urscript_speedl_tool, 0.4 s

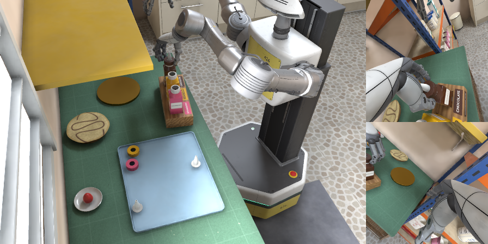R -106 751 1461, 0 100 0, -90 0 -44, 104, tips 9 -10 133, 25 112 135, 7 113 135, -11 113 131. L -57 820 1168, -3 100 -6, 77 -1 -64, 48, tips 13 -19 134, 25 -82 135, 6 -83 136, -11 -82 131. Base. Camera 1815, 0 71 70, 100 0 0

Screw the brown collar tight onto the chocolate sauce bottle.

speedl(in_tool([-0.001, 0.000, 0.000, 0.00, 0.00, 0.00]), a=5) # right
rq_move(0) # right
set_thumb([0.000, 0.000, 0.000]) # right
set_index([0.000, 0.000, 0.000]) # right
set_middle([0.000, 0.000, 0.000]) # right
set_ring([0.000, 0.000, 0.000]) # right
speedl(in_tool([-0.001, -0.003, 0.000, -0.11, 0.09, -2.05]), a=5) # left
rq_move(138) # left
set_thumb([0.000, 0.000, 0.000]) # left
set_index([0.000, 0.000, 0.000]) # left
set_middle([0.000, 0.000, 0.000]) # left
set_ring([0.000, 0.000, 0.000]) # left
set_base([0.000, 0.000, 0.000])
